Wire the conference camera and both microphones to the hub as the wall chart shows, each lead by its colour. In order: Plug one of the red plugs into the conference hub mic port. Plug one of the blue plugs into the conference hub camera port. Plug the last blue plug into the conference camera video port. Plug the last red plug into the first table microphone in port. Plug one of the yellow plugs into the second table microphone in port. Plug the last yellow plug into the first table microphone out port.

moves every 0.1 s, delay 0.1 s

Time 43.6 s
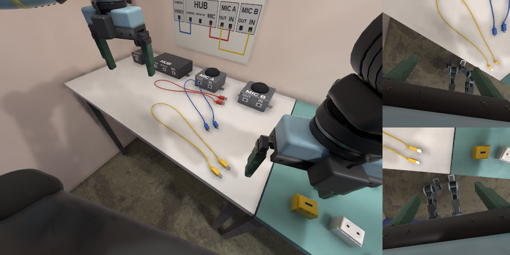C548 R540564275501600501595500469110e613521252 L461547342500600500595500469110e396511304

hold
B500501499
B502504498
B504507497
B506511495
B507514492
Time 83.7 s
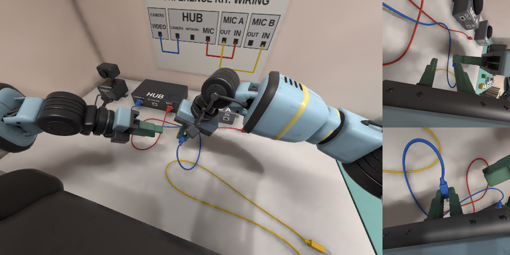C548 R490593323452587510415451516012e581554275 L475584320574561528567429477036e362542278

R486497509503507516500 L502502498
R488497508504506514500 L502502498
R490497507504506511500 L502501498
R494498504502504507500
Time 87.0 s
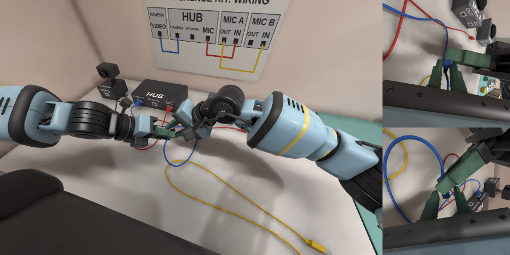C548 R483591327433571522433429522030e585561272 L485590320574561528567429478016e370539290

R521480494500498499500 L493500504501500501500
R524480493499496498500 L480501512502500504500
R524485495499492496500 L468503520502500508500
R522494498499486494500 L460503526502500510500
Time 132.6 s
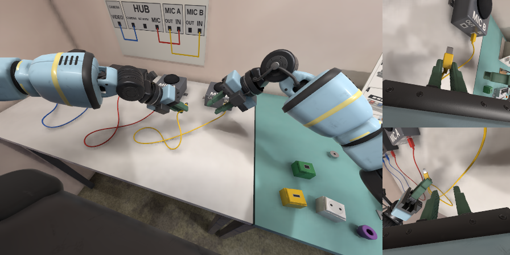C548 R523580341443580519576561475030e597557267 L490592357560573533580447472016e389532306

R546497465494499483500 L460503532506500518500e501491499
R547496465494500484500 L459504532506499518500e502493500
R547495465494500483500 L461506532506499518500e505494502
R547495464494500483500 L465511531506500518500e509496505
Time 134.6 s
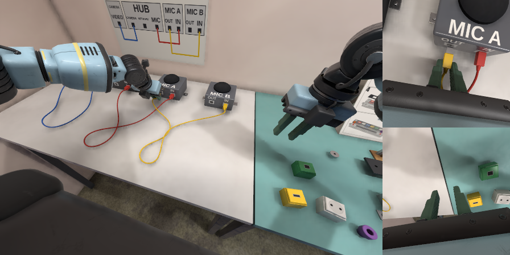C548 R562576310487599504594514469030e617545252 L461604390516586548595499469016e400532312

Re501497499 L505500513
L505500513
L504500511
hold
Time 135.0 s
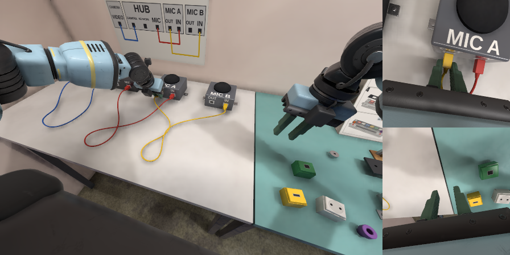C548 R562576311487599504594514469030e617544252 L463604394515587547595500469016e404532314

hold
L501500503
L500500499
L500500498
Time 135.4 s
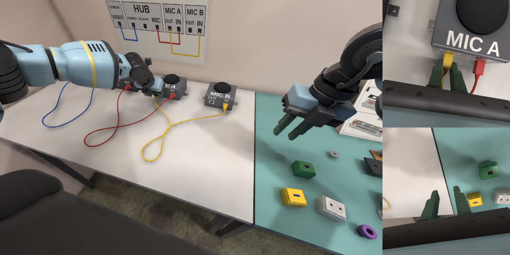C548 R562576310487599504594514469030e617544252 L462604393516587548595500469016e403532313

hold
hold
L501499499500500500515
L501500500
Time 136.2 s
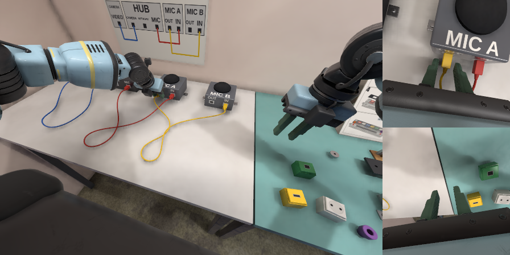C548 R562576310487599504594514469030e617544252 L462602392516586548595500469031e402531313

L495472484
L493470477
L490473468e473484481
L488477461e468492478
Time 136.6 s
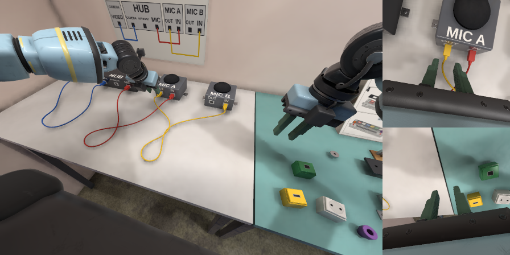C548 R562576310487599504594514469030e617544252 L459589382516586548595500469031e392525307

L486479457e466502477
L486479456
L486481455
L486480456e473509476
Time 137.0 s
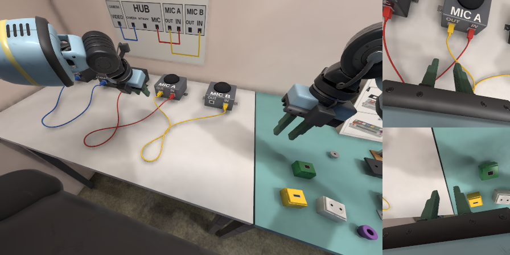C548 R562576310487599504594514469030e617544252 L453580363516586549595500469031e378526296

L488482461
L490487468
L494493482
L498498494
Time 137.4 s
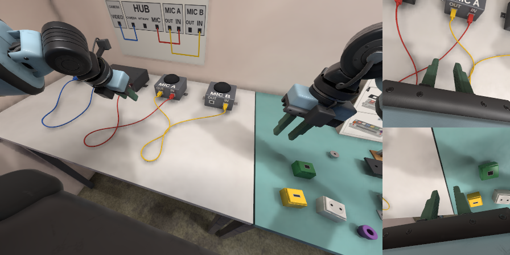C548 R562576310487599504594514469030e617544252 L448574350516586549595500469031e370529289

L500500500
hold
hold
hold
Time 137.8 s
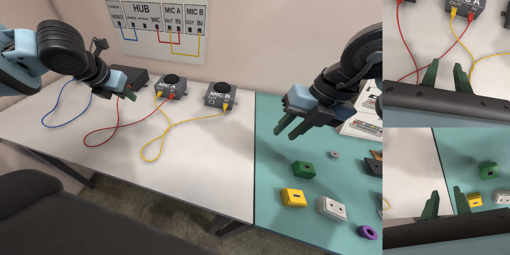C548 R562576310487599504594514469030e617544252 L448574350516586548595500469031e370529289

hold
hold
hold
hold
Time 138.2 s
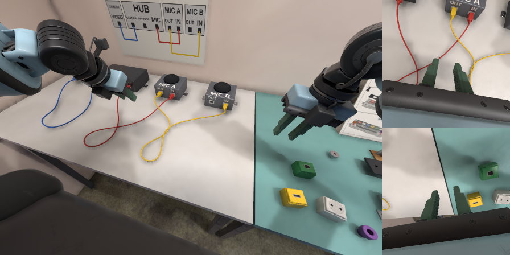C548 R562576310487599504594514469030e617544252 L448574350516586548595500469031e370529289

hold
hold
hold
hold
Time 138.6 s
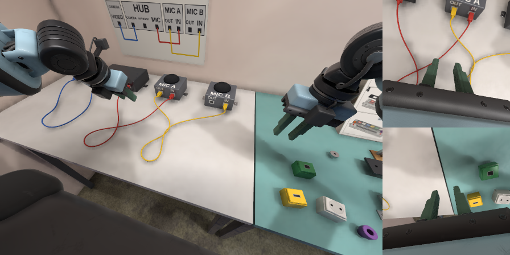C548 R562576310487599504594514469030e617544252 L448574350516586548595500469031e370529289

done
